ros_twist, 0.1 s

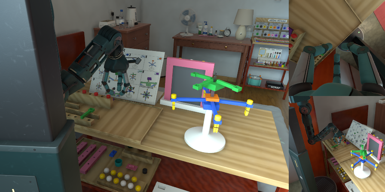R 308 -170 972, 1 -1 -100, -99 13 -1, 30, tips 0 -23 152, 20 11 152, -20 12 152. Base. Camera -529 -294 1340, 91 1 -42, 3 -100 3

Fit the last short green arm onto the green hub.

twist: {linear: {x: 0.069, y: 0.182, z: -0.128}, angular: {x: 0.01, y: 0.06, z: 0.42}}
gripper: {position: 0.030}
thumb: {thumb_x: 0.000, thumb_y: 0.000, thumb_z: 0.000}
index: {index_x: 0.000, index_y: 0.000, index_z: 0.000}
middle: {middle_x: 0.000, middle_y: 0.000, middle_z: 0.000}
cmd_vel: {linear: {x: 0.000, y: 0.000}, angular: {z: 0.00}}
